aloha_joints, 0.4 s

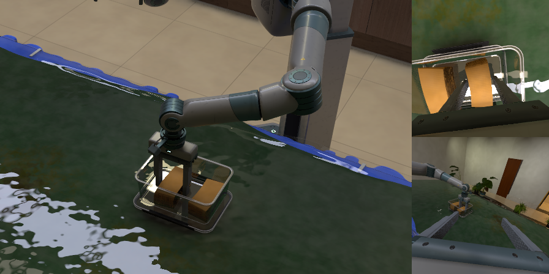R joints 50 20 -21 114 -99 75 -18, 616 8 1101, 24 93 -29, 97 -23 7, 128. L joints 82 68 -96 87 -92 77 67, 582 546 780, 0 0 -100, 74 -68 0, 74. Torso joints 632. Camera 968 1912 2137, -25 -73 -64, -95 29 5
[1.434, 1.185, -1.667, 1.519, -1.612, 1.346, 1.169, 0.58, 0.870, 0.351, -0.362, 1.984, -1.723, 1.306, -0.315, 1.00, 0.632]

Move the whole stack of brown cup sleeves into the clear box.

[1.602, 1.234, -1.656, 1.630, -1.614, 1.494, 1.226, 0.64, 0.872, 0.351, -0.362, 1.985, -1.723, 1.307, -0.314, 1.00, 0.631]
